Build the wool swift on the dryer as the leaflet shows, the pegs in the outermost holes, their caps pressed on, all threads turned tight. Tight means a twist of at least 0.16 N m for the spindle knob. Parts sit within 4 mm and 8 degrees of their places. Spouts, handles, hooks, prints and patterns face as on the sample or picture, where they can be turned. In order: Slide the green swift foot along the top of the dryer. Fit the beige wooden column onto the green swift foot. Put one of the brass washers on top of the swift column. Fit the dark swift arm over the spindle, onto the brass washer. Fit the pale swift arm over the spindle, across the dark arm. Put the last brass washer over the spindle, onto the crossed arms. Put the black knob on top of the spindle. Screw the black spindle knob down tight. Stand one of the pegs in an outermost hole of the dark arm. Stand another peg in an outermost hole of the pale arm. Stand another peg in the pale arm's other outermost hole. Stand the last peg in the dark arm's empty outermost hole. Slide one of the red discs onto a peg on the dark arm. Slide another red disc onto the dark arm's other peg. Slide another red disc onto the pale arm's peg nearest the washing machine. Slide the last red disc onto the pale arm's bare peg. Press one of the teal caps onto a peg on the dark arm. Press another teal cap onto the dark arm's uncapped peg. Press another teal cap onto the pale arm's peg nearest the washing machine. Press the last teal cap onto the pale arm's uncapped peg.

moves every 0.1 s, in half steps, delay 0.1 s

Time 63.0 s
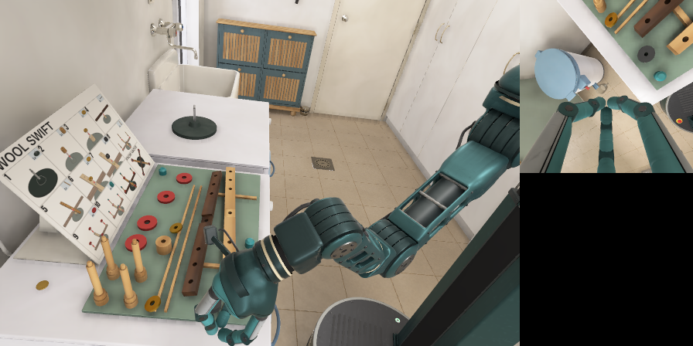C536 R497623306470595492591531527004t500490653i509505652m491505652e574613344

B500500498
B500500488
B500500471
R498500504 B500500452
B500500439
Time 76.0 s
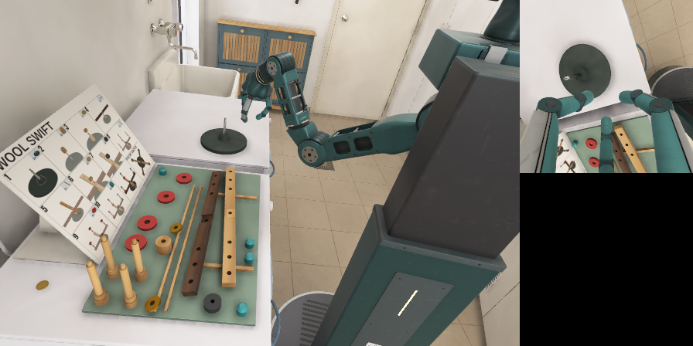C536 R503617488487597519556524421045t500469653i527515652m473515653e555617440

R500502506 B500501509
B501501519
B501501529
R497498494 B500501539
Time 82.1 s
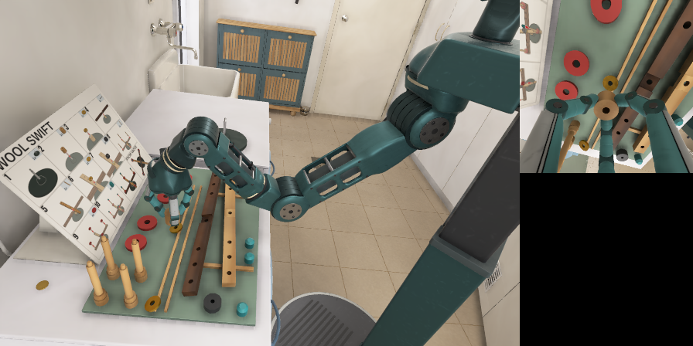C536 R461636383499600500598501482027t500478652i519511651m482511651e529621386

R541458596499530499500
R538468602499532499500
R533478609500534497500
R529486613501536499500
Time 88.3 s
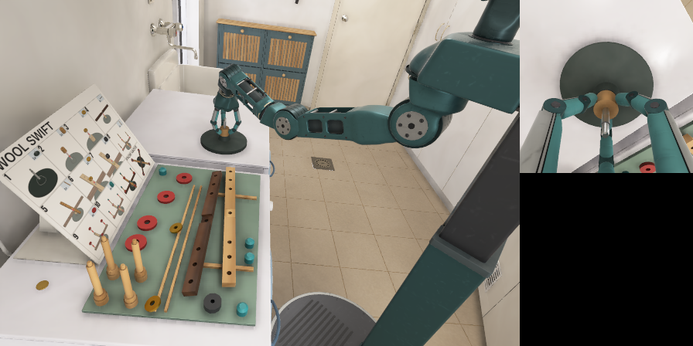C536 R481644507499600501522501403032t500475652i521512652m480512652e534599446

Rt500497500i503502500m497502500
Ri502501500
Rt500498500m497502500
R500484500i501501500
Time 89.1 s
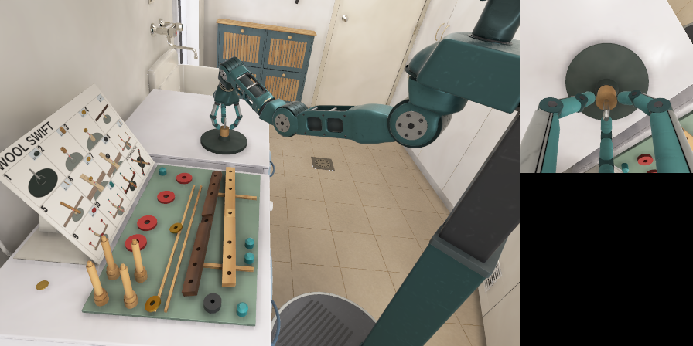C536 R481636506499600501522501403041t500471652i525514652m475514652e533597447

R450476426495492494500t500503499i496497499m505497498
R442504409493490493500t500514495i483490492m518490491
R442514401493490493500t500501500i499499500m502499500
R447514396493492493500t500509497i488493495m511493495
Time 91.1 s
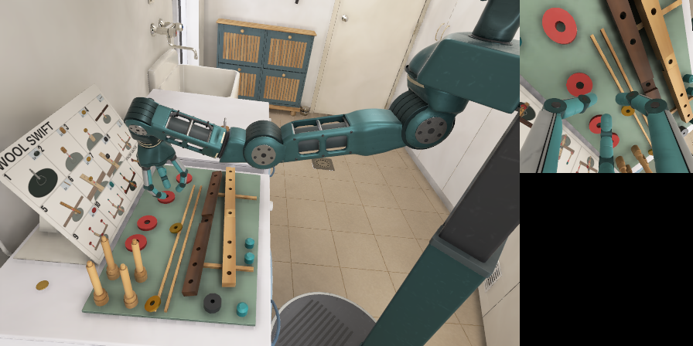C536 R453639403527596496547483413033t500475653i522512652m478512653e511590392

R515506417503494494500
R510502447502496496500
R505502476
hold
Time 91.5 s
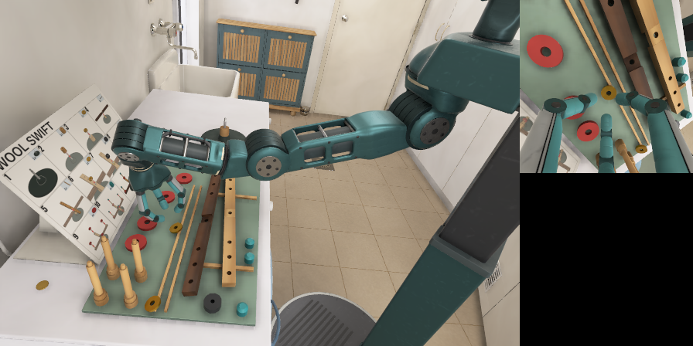C536 R456640385531595500551483415033t500475652i522512652m478512653e511589381

hold
R501500501
hold
hold
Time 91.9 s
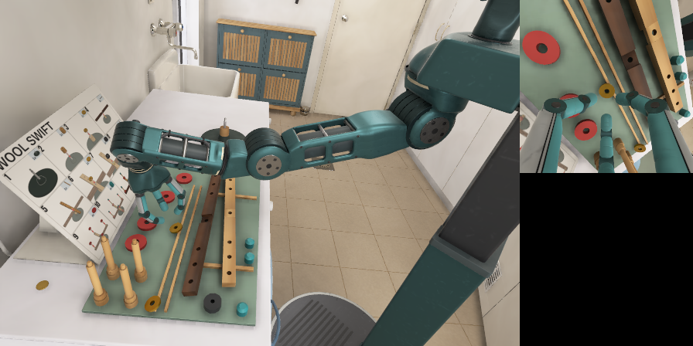C536 R456640385532595499551482416033t500475652i522512652m478512653e511588381

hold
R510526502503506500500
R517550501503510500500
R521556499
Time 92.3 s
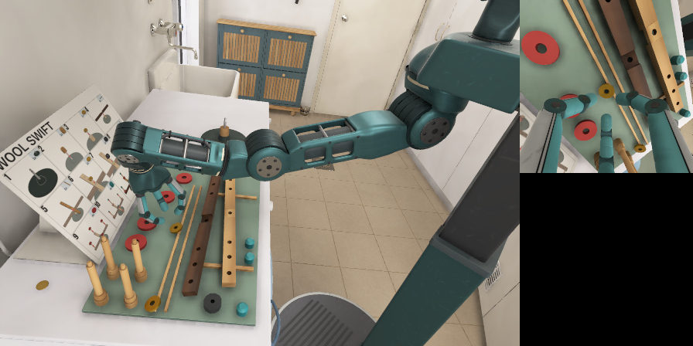C536 R456641385531595499549483415033t500475652i522512652m478512653e512590381

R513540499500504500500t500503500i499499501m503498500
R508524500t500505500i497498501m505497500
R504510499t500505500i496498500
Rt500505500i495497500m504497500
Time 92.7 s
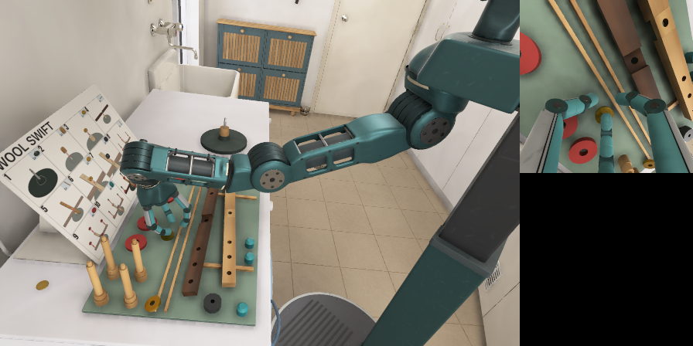C536 R459650385532595499546484413029t500478653i521512653m481511652e514597381

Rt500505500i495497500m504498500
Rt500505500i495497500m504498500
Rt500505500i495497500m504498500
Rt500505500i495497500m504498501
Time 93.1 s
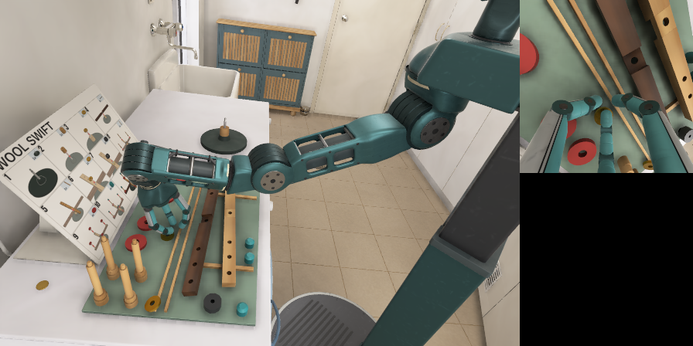C536 R460651384532595499546483413016t500484653i515509653m486508652e515597381

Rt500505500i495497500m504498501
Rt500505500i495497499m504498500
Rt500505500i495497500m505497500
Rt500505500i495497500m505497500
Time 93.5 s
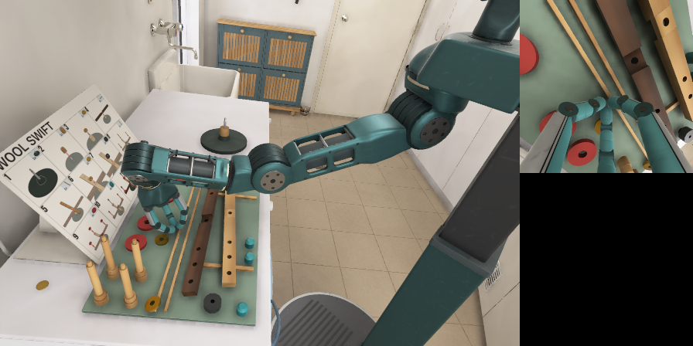C536 R460651384532595499546483413004t500490653i509505653m491505653e515598381

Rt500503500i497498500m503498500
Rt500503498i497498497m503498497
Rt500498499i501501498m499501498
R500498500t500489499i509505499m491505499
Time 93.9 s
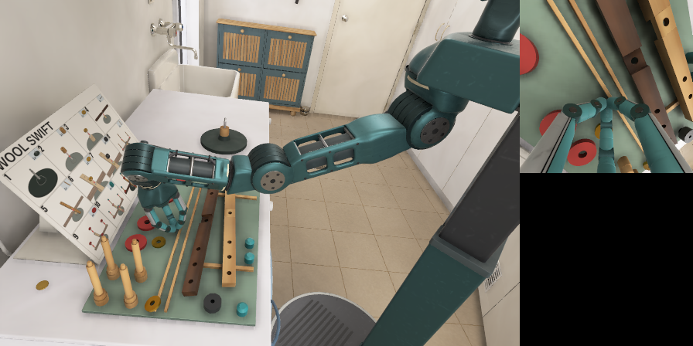C536 R460651384532595499546483413000t500492653i507504653m493504653e515598381

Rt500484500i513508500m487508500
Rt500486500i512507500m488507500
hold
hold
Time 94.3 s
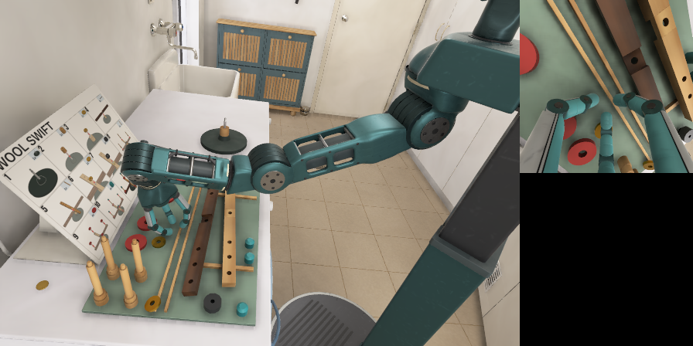C536 R460651384532595499546483413028t500477653i519511652m481511652e515597381

R500474500
R500450500
R499446501
R501462501
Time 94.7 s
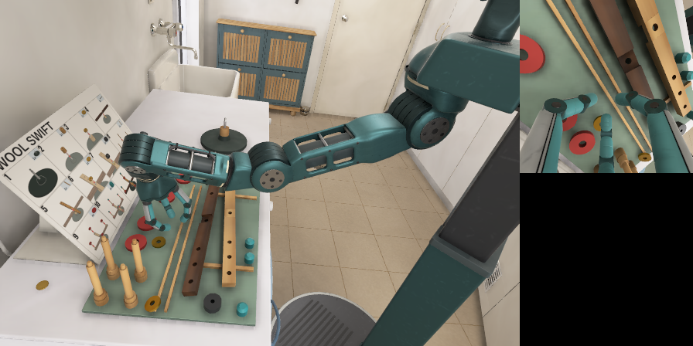C536 R460644384531595499546484413032t500475653i521512652m479512652e514597381

R501480501
hold
hold
R500500500
R499500499500498500500
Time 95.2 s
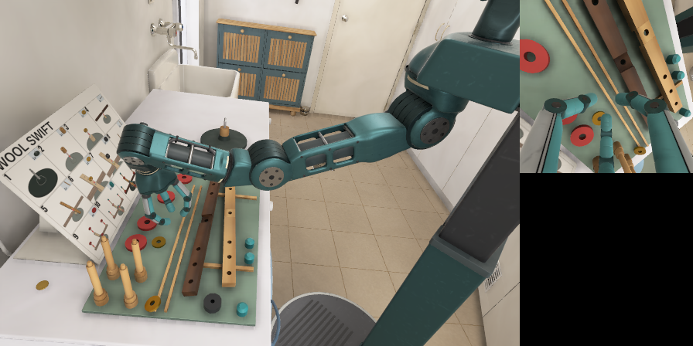C536 R460641385532595499546483413033t500475653i521512652m479512652e514595381

R493502493497492506500
R489504486497484511500
R485504478495476515500
R484502474494472520500
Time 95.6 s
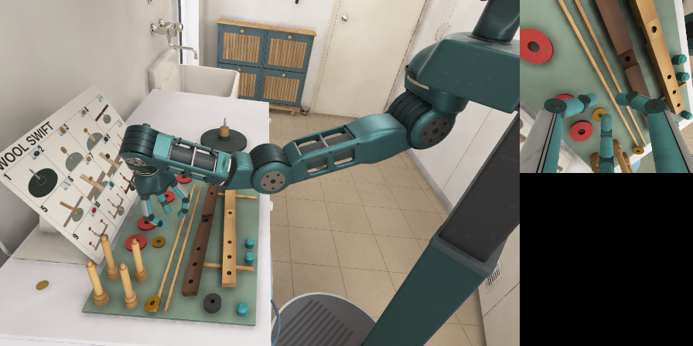C536 R458641383527596500553485417033t500475653i521512652m479512652e515597380

R484500471494470522500
R487500471496470523500
R488496473496470523500
R491494476498472521500
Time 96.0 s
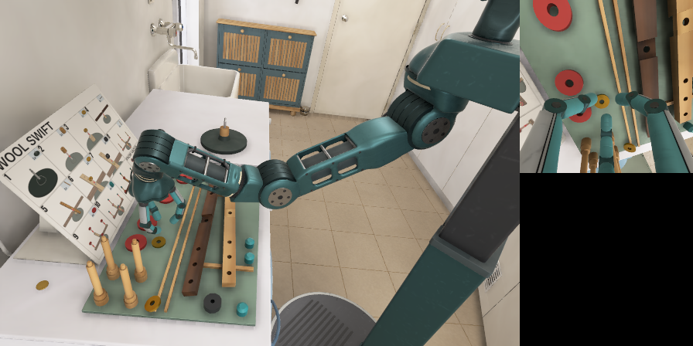C536 R454641377512599500572492431033t500475653i521512652m479512652e519606378

R495492480498478518500
R498494483498484513500
R497496491498490507500
R499498499500496503500
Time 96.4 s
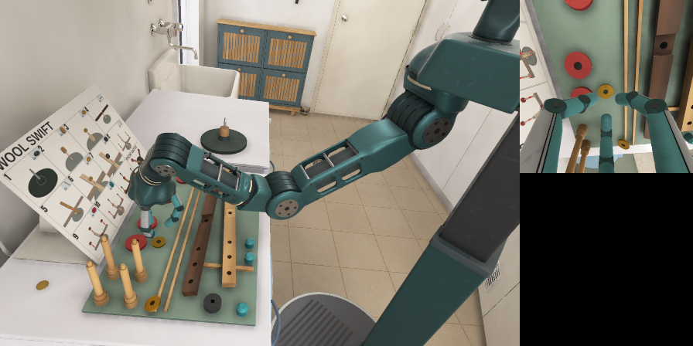C536 R453640373501600500581500442033t500475653i521512652m479512652e523612377

hold
hold
R500530500
R500558500
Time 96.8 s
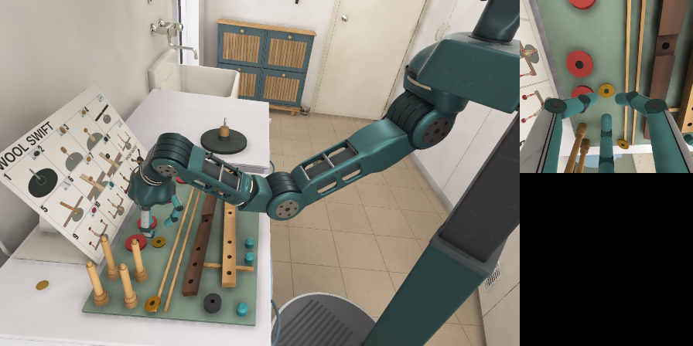C536 R453640373500600500582500443033t500475653i521512652m479512652e524613377

R503564500
R500546500t500503500i498499500m502499500
R500526500t500506500i496498500m504498500
hold
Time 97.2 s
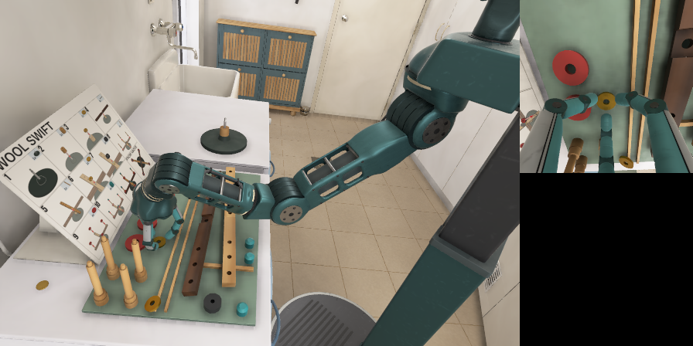C536 R453651373500600500582500443030t500477653i520512652m480512652e527617378

R500502500t500506500i496498500m504498500
R500500500t500506500i496498500m504498500
Rt500506500i496498500m504498500
Rt500506499i496498500m505497500
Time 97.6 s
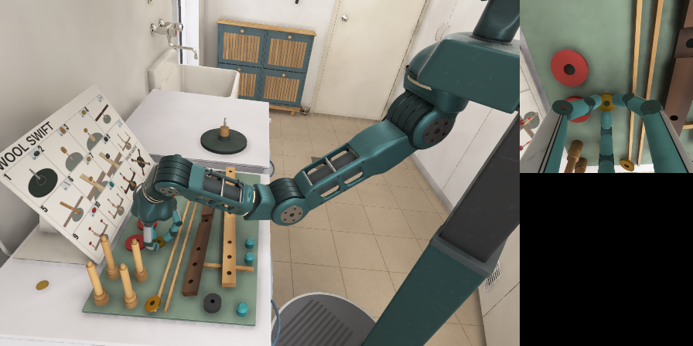C536 R453652373500600500582500443019t500484653i516509652m483510653e527618378

Rt500506500i501500500m501500500
Rt500504498i496498498m504497498
Rt500508496i491495495m510494495
Rt500511493i485492492m515491491
hold
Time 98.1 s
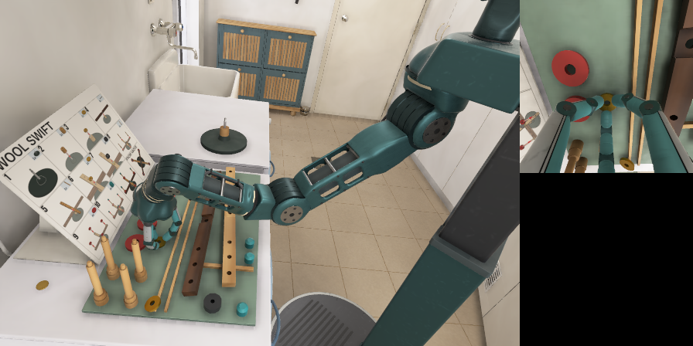C536 R453652373500600500582500443017t500486653i516509653m484509653e527618378

hold
R503484500
R504462496500498500500
R513434482500486500500
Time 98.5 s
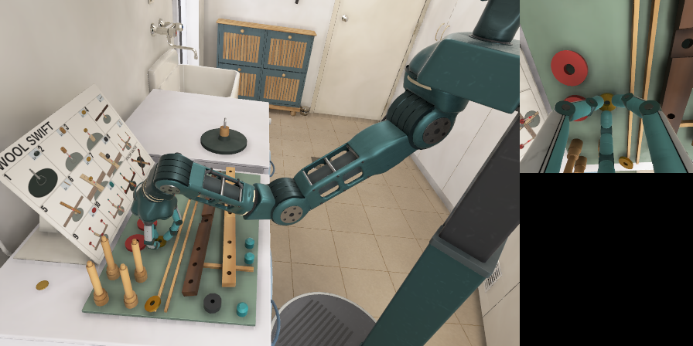C536 R453650373500600500582500443017t500486653i516509653m484509653e527617378

R528420468499474499500
R532426467500470500500
R528444474500474500500
R517472486
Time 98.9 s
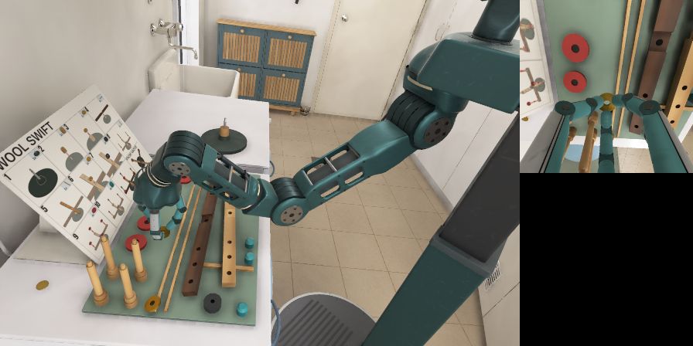C536 R458635367500600500590500457017t500486653i516509653m484509653e526615375

hold
R500500500
hold
R500500500500498500500
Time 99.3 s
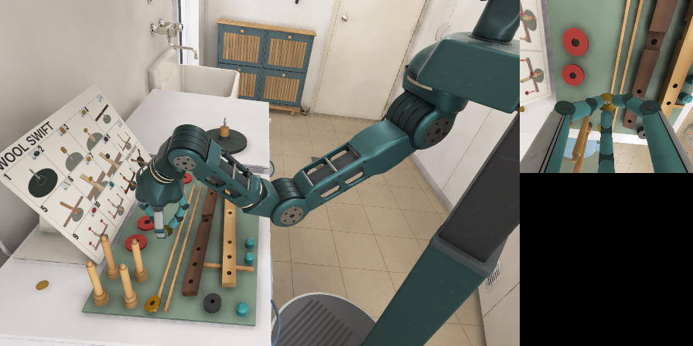C536 R459633366500600500592500460017t500486653i516509653m484509653e526615374

B500500494
R500500500500500500500 B500500484
B500500471
R500500503 B500500459
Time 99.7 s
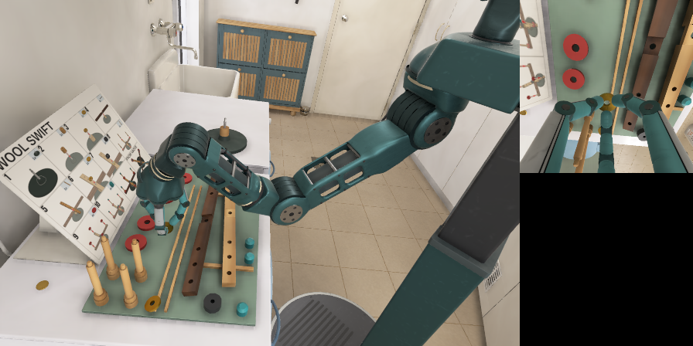C536 R459633370500600500591500458017t500486653i516509653m484509653e526615376

R501500504 B500500449
R501500504 B500500440
B500500432
R500498503 B500500425
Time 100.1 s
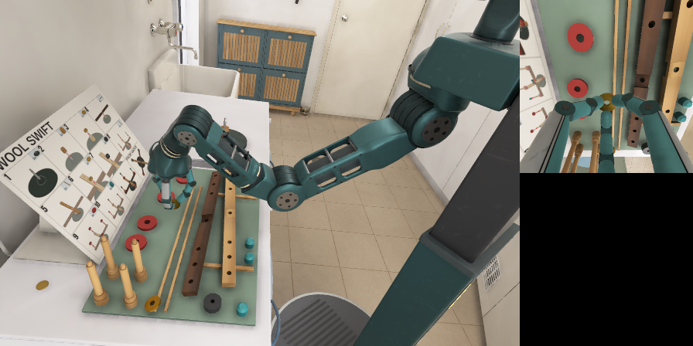C536 R459633392500600500584500445017t500486653i516509653m484509653e526615387

B500500420
B500500418
B500500417
B500500418
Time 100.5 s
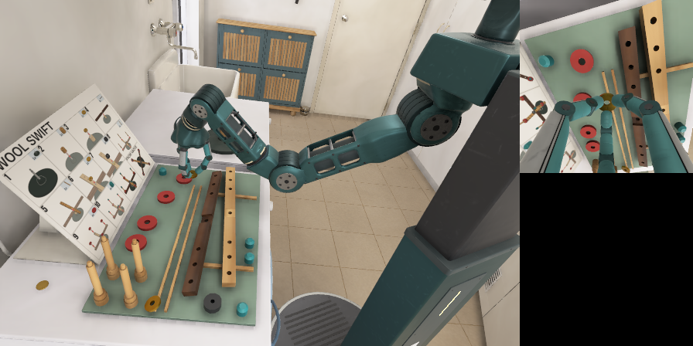C536 R466633426500600500569500428017t500486653i516509653m484509653e530615405

B500500419
B500500424
B500500430
B500500438
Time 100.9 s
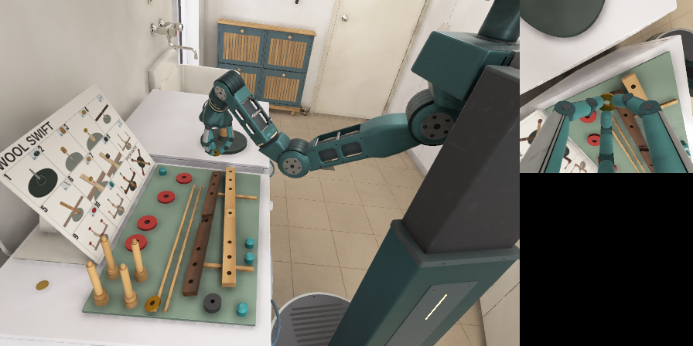C536 R479633456500600500551500414017t500486653i516509653m484509653e537615422

B500500447
R500500497 B500500458
B500500469
B500500481
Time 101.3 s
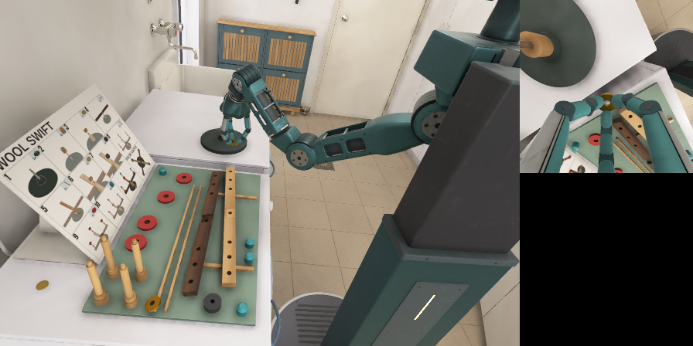C536 R492633473500600500538500408017t500486653i516509653m484509653e544615432

R499500499 B502500492
R497500497 B511500499
B526500501
B541500500
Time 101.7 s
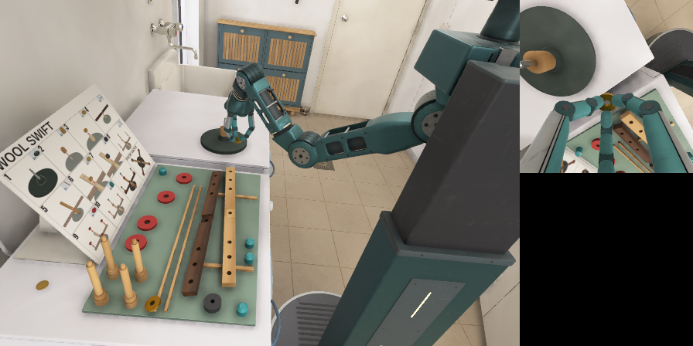C536 R494633477500600500536500407017t500486653i516509653m484509653e546615435

B550500500
B549500499
B539500500
B522500500
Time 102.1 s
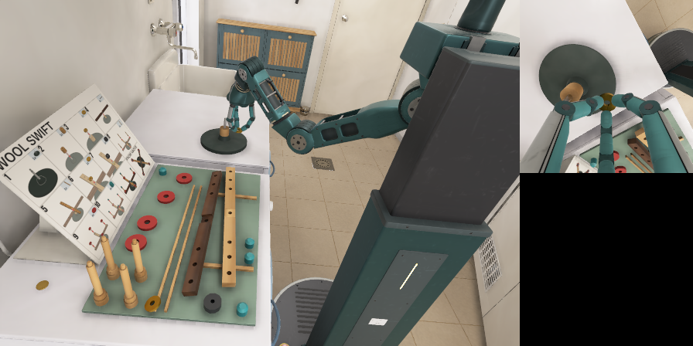C536 R494634499500600499536499407017t500486653i516509653m484509653e547615453

hold
hold
hold
hold
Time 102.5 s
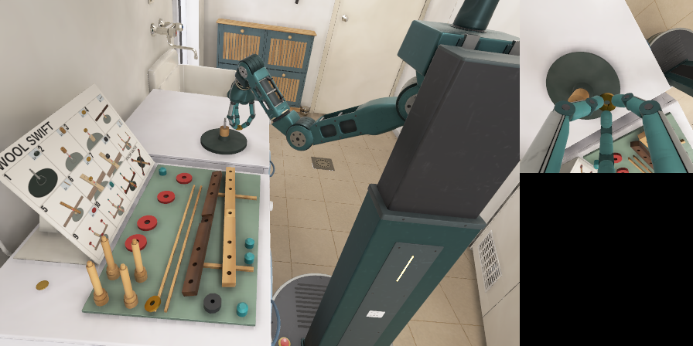C536 R494633500500600500536500407017t500486653i516509653m484509653e547615459

hold
hold
hold
R500494497
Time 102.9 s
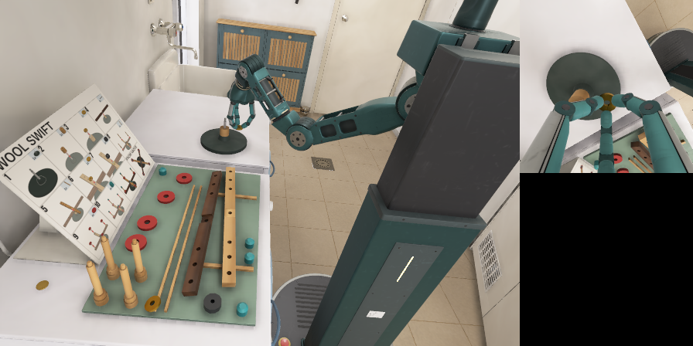C536 R494633501500600500536500407017t500486653i516509653m484509653e547615459

R494472503
R483450511500498500500
R458440520500494500500
R441448525500490500500
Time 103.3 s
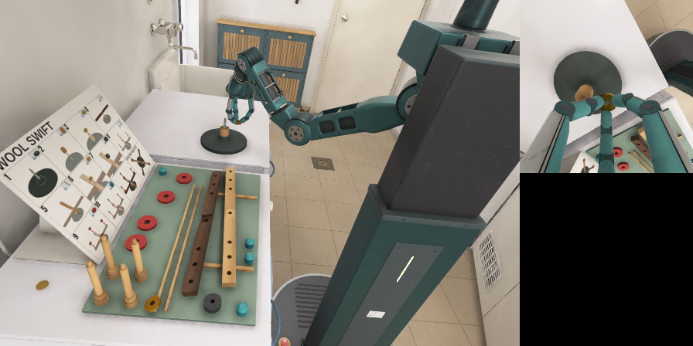C536 R492627502500600500537500407017t500486653i516509653m484509653e544611460

R441478522501490501500
R456508517501492501500
R476518509
hold
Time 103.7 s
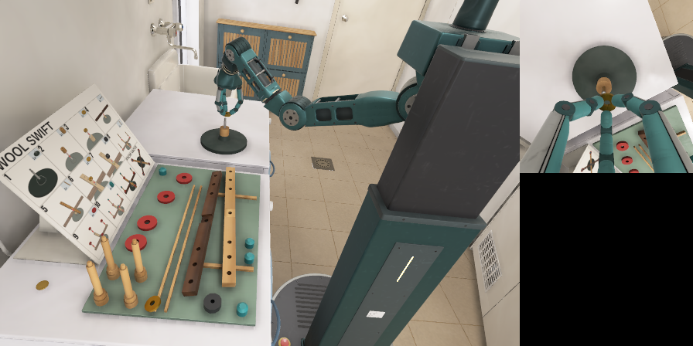C536 R481624506500600500543500410017t500486653i516509653m484509653e539600463

hold
hold
R501508501
R501516504
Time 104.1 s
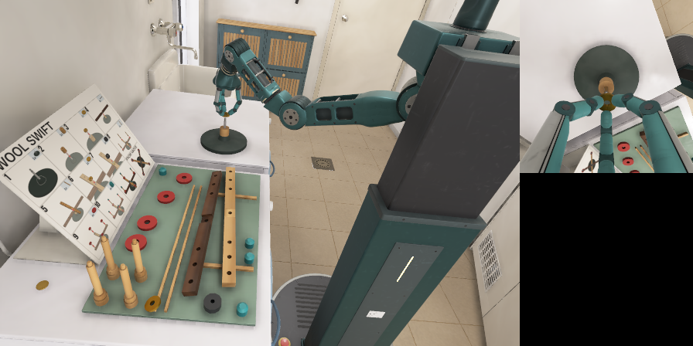C536 R481624507500600500543500410017t500486653i516509653m484509653e539599463

R501522504
R500522500
R501522499
R500518500
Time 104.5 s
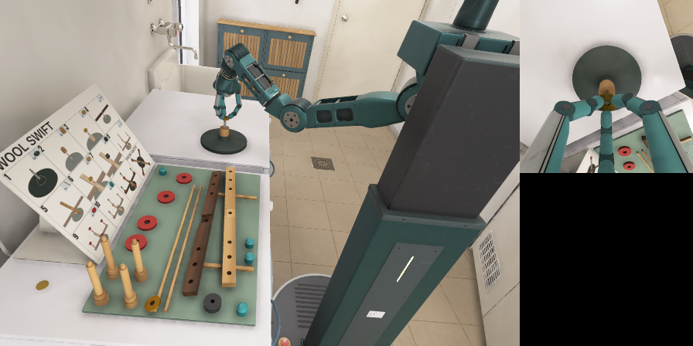C536 R481628507500600500543500410017t500486653i516509653m484509653e540601463

R500512503
R500506503
R500504500
R499500496
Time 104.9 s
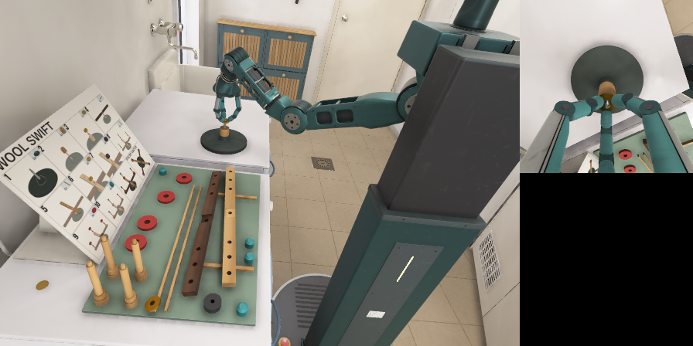C536 R481631507500600500543500410017t500486653i516509653m484509653e540603463

R502500496
R504500502
R501500501
R496500501
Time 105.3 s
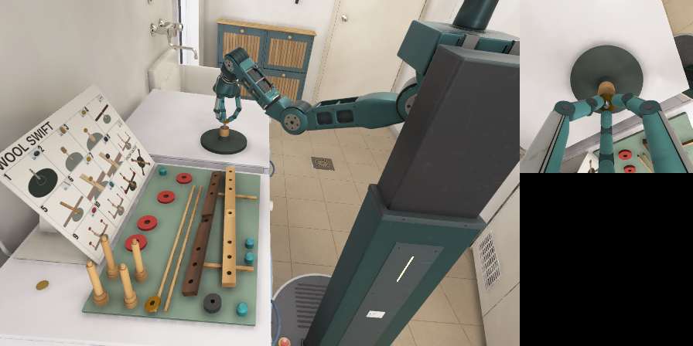C536 R481631507500600500543500410017t500486653i516509653m484509653e540603462

R499500499
R504500496
R503502497
R500504500
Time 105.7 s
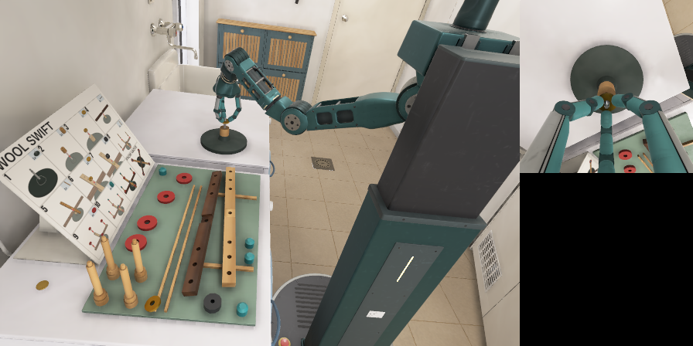C536 R481631507499600500543501410017t500486653i516509653m484509653e540603462

R500504500
R501502501
hold
R500502500
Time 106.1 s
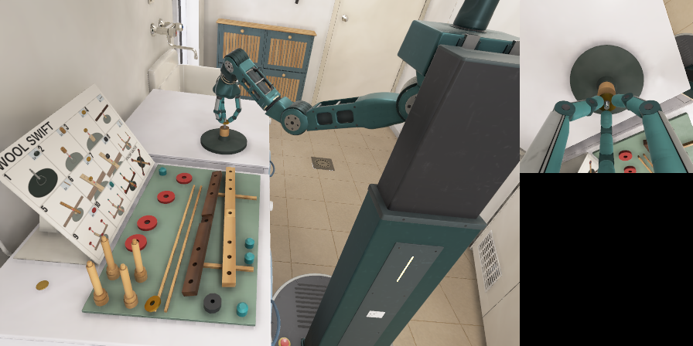C536 R481632507500600500543500410017t500486652i516509653m484509653e540603462

hold
hold
R500514500
R500528500
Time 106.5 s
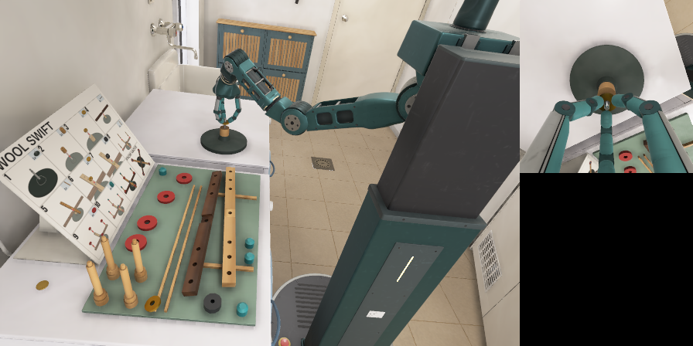C536 R481632507500600500543500410017t500486652i516509653m484509653e541603462

R501530501
R500518500
R500510500t500505496i491495494m510494494
Rt500494499i501500498m500500498
